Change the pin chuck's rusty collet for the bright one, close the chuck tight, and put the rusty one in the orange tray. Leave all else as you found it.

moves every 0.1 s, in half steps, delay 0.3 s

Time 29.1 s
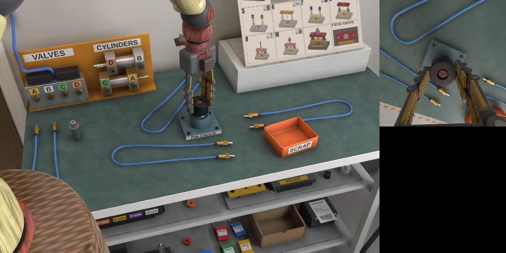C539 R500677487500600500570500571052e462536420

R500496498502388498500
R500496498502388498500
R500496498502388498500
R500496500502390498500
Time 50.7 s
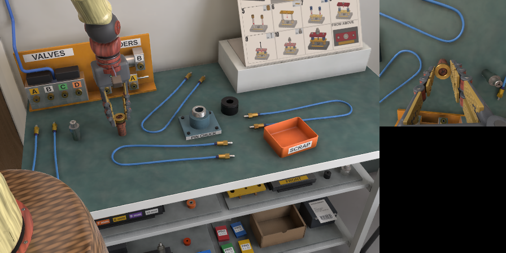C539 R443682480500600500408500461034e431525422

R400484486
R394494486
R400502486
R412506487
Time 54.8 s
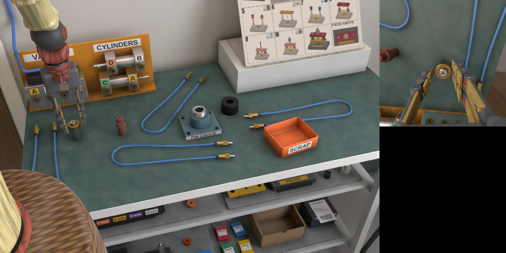C539 R410684477500600500408500461042e411524422

hold
hold
hold
hold
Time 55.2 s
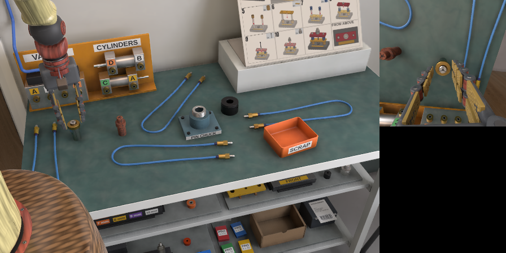C539 R410680477500600500408500461042e411522420

hold
hold
hold
R500498498
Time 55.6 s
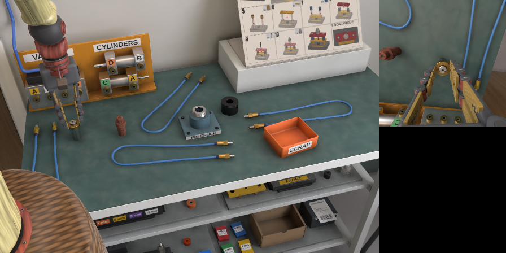C539 R410680477500600500408500461028e411522420

R500504498
R500506498500500500473
hold
hold
hold
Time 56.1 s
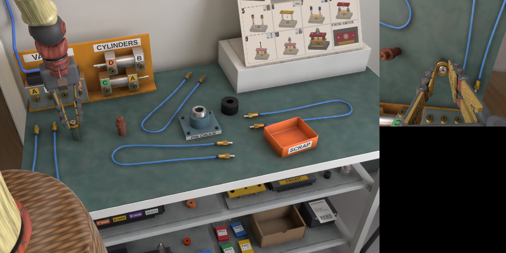C539 R410681477500600500408500461027e411522421

hold
hold
R498500496
hold
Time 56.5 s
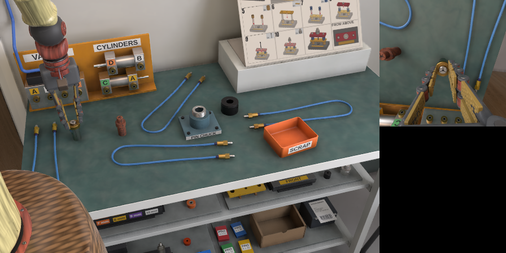C539 R410681477500600500408500461024e411523421

hold
hold
hold
hold
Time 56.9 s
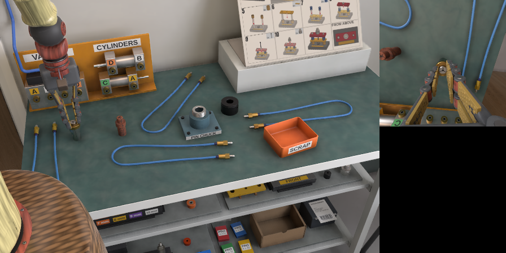C539 R410681477500600500408500461016e411523421

R500490496
R500472496
R502442498502504500500
R508414497500510500500
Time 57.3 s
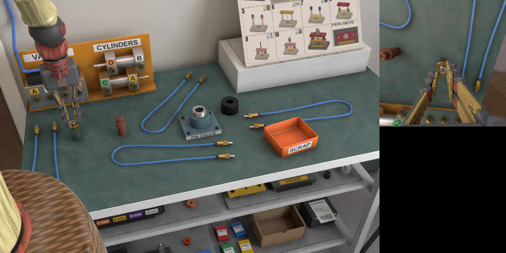C539 R410681477500600500408500461016e411523421

R528406499500516500500
R557420504500522500500
R583448508500524500500
R598474510498528500500
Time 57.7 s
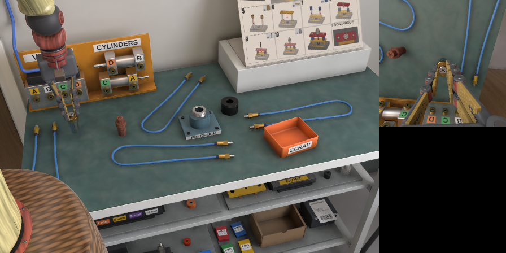C539 R410671477500600500407500464016e412515416

R603492510498530500500
R604496512500530498500
R603494510502532498500
R603492508502534498500
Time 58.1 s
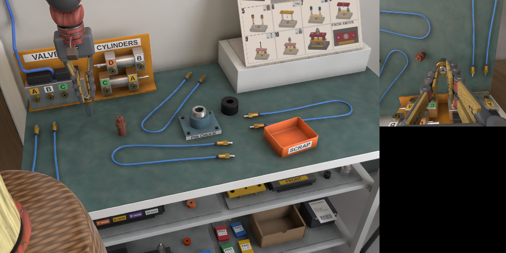C539 R424659478499600500402500478016e421509412

R603492506500534498500
R603492508500532498500
R603494510502530498500
R603494510502530498500
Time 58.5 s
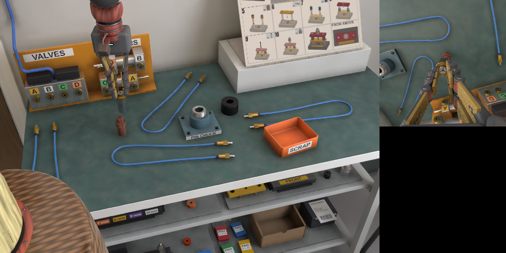C539 R449659481499600500400499505016e433511413

R601494510500528498500
R601494510500526498500
R599496508502522498500
R595500507502516500500
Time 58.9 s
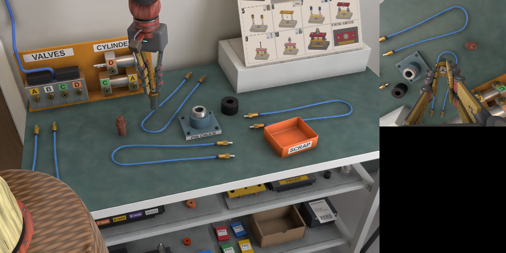C539 R472659484499600500404500529016e445516413

R577506506502510500500
R547516503500506498500
R520514500
hold
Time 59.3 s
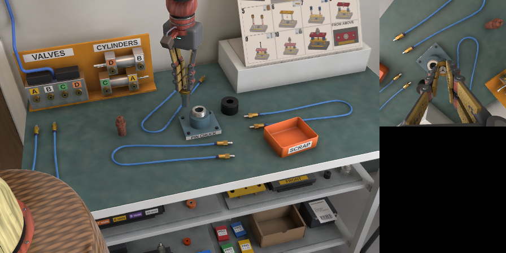C539 R494659486499600500410499544016e456522415

hold
hold
hold
R502502498
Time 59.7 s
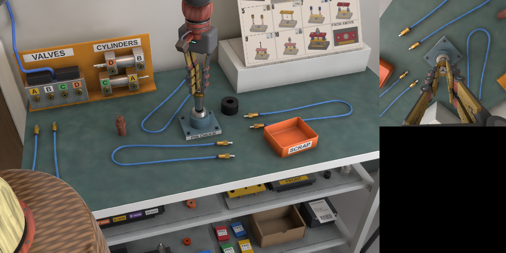C539 R501663487500600499411500546016e460526416

R502506500
R500508500
R498508498
R495512494
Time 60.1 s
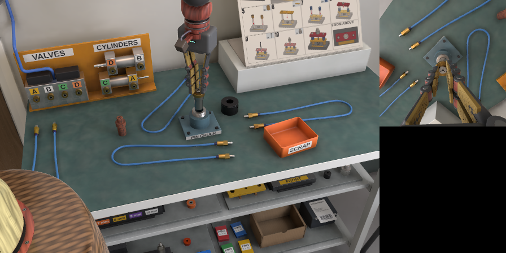C539 R501663487500600500411500546016e460527416

R498518496
R498520496
R500520496
R500520496
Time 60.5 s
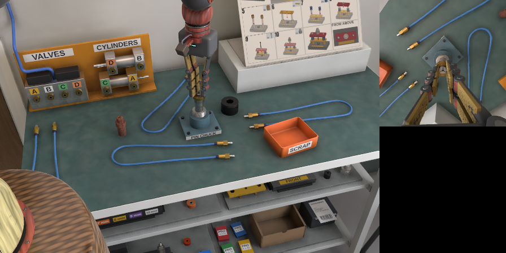C539 R501666487500600499411500546016e460529417

R498520496
R498510496
hold
hold
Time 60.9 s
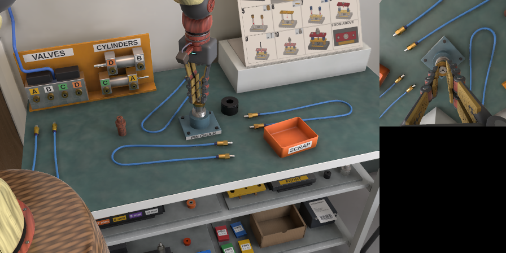C539 R501672487500600500411500546016e461532418

R500496496500500500510
hold
hold
hold
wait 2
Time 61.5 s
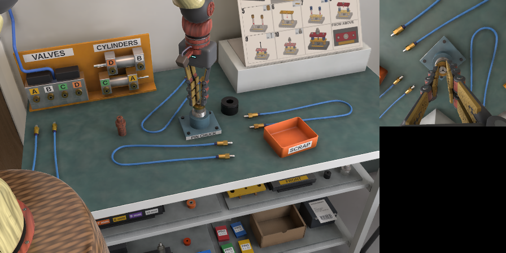C539 R500674487500600500411500546016e461533419

hold
R500494500500498500540
R504478504502496500540
R515464511502488500540
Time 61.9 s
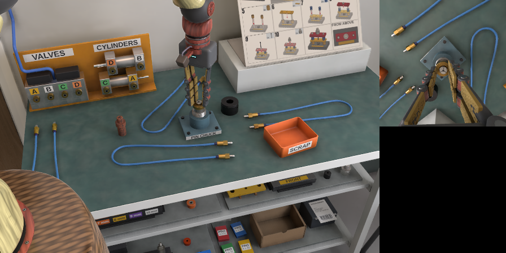C539 R500673487500600500411500546026e461533419

R539464528500466500538
R563480546500444500500
R576496557500428500500
R574508557500420498500
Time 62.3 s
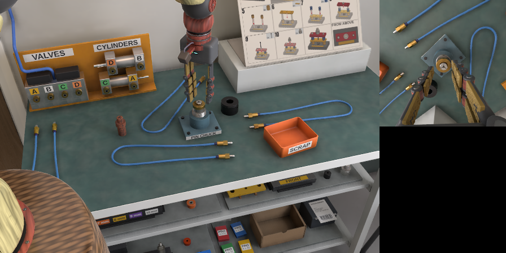C539 R501671488500600500410500544040e462532418

R563528548502420498500
R550548537502426498500
R530554521502444498500
R511546507502466498500
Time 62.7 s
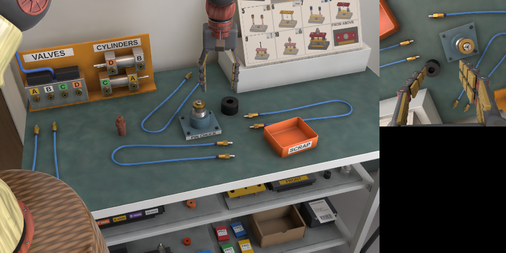C539 R517669500499600499400499494074e469546423

R500524498504484498500
hold
hold
hold
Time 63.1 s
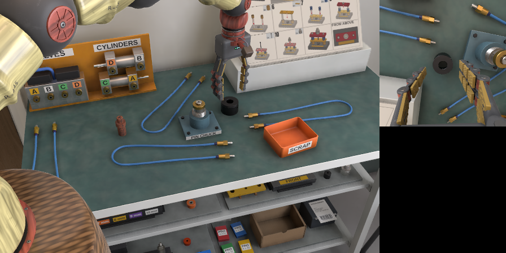C539 R525680506499600499412499453074e473564427

R500500496
R500498498
R498504496
R498516496
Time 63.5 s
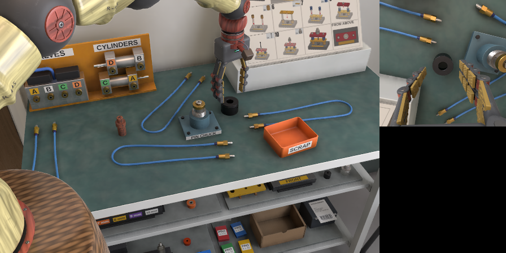C539 R525681506500600500413500451074e473563427

R497532494
R498540496500500500500
R500538498
R500528498
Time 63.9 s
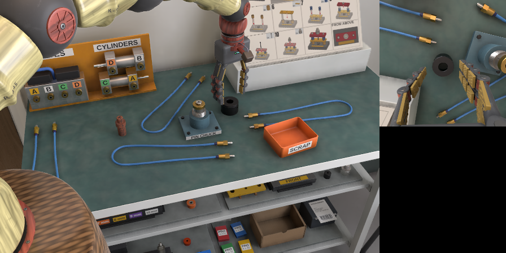C539 R525683506500600500413500451074e473565427

R498514496500500500460
R497504494500500500460
R498496496502500500460
hold
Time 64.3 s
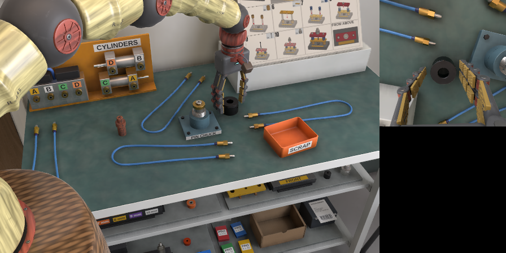C539 R525692506500600500413500451074e474573428

hold
R499496494500500500460
R500496496500500500460
R498496496500500500460
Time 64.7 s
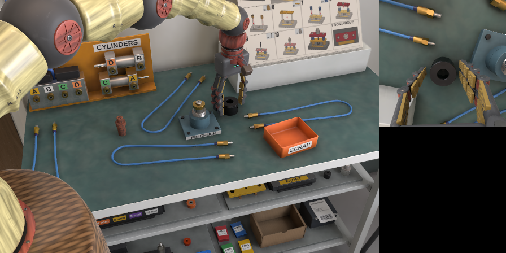C539 R525693506500600500413500451073e474573428

R498496496500500498490
R498496496500500498490
R498496496500500500490
hold
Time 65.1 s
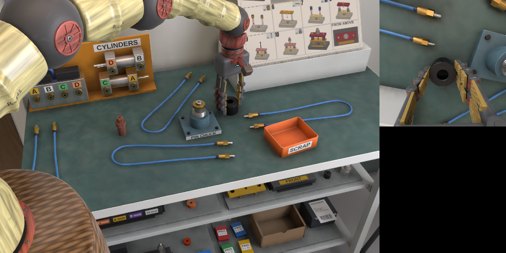C539 R525693506500600500413500451053e474574428

R498484496500498500500
R498464496500492500500
R500434498502472500500
R500408496502444500500
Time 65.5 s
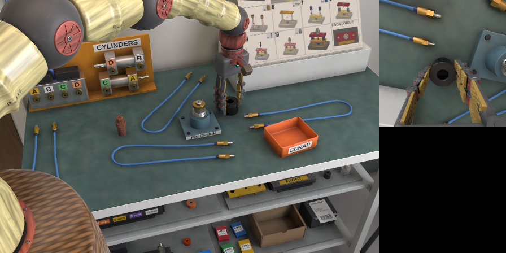C539 R525693506500600500413500451053e474574428

R497398494500424498500
R493402491498412498500
R478420482498406500500
R461440468500406500500
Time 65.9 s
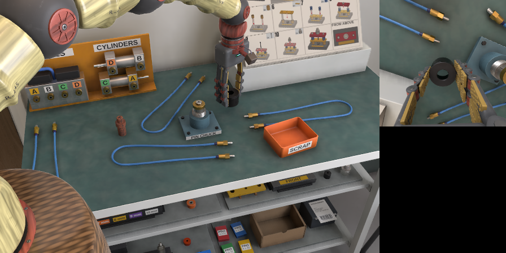C539 R525682506500600501426500433052e473563427

R443464453500406500500
R430482445498406500500
R426494441498412500500
R428500443498424500500
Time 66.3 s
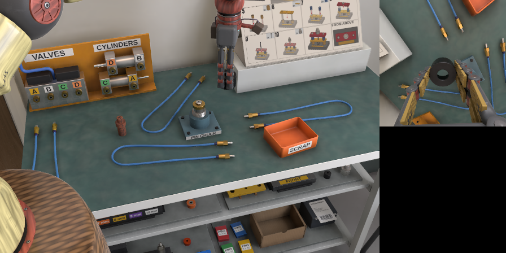C539 R521666503500600500484501401052e470546423

R443508451498446500500
R463516470500474500500
R482516484500494502500
hold
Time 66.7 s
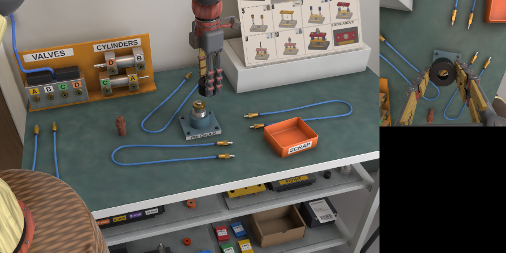C539 R505664491501600500547500412052e462531418

hold
hold
hold
R498494496
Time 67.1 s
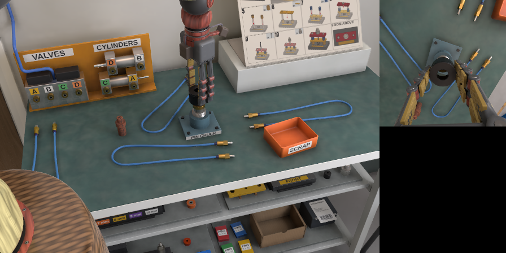C539 R500668487500600500557500418052e461530417

hold
hold
R498496496
hold
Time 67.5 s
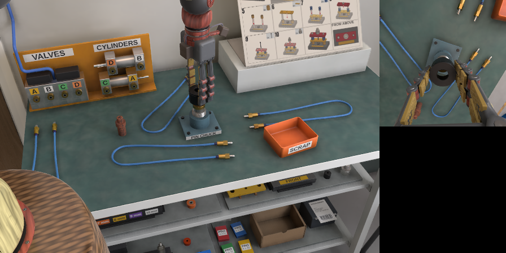C539 R500668487500600500557500418052e460529417

hold
hold
R502506498
R502518498
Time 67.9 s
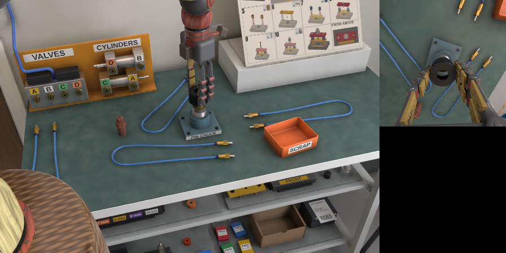C539 R500668487500600500557500418052e460529417

R500524498
R500522498
R500520498
R500516498
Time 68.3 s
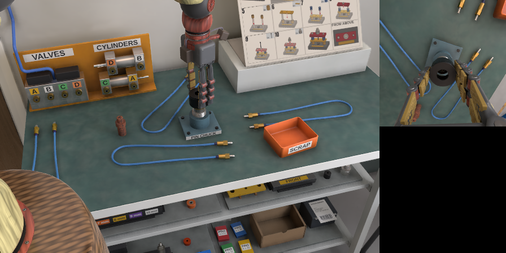C539 R500671487500600500557500418052e461531418

R498512496
R498510496
hold
hold
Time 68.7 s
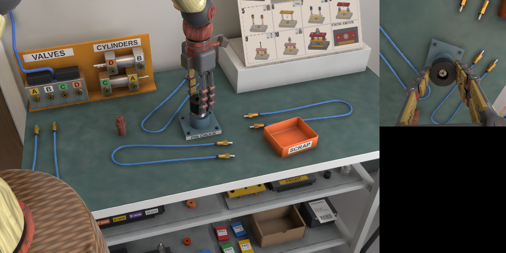C539 R501676487500600500557500418052e462535419

R500500496500546500500
R500500496500592500500
R500500496500612500500
R500500496500612500500
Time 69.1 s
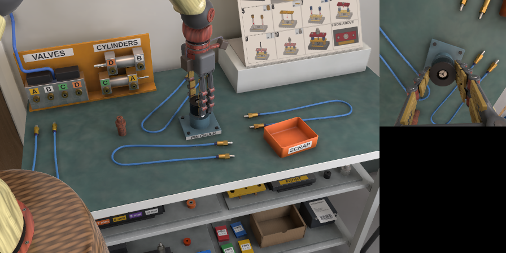C539 R500677487500600500554500416052e462536420

R500500496500612502500
R500500498502614502500
R500500498500614500500
R500500498500612500500
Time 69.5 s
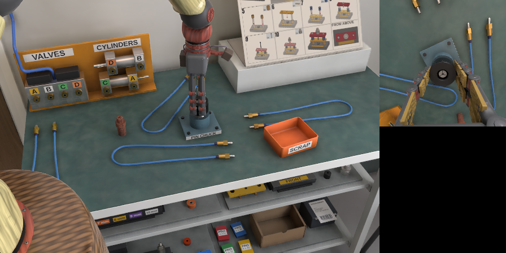C539 R500677487500600500476500403052e462536420

R500500498502612502500
R500500498502614502500
R500500498502614502500
R500500498502612502500
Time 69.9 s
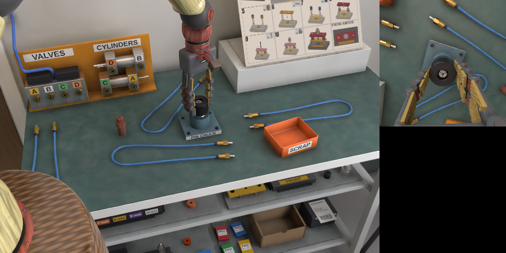C539 R500678487500600499412500453052e462536420

R500500498502612502500
R500500498502614502500
R500500498502614502500
R502500498502614502500
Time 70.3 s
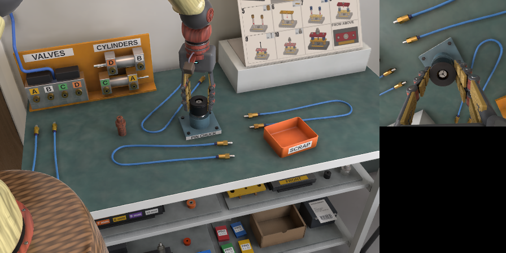C539 R500678487501600499406501534052e462536420

R502500498504612502500
R502500498504612500500
R502500498504614500500
R502500498504614500500
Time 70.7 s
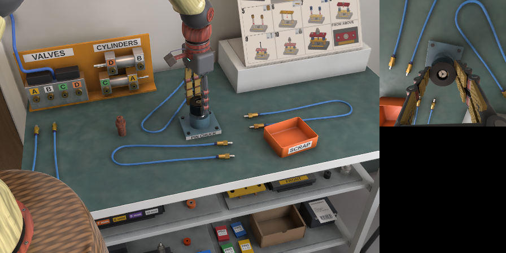C539 R500678487500600499462501593052e462537420

R502500498504612500500
R502500496502612500500
R502500496502614498500
R502500496502608498511
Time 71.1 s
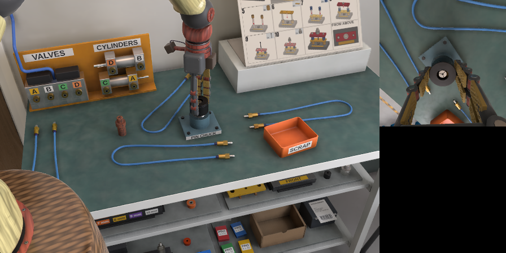C539 R500678487500600499543501590052e462537420

R502500496502582498500
R502500496502552498500
R500500496500524498500
R500498496500500498500
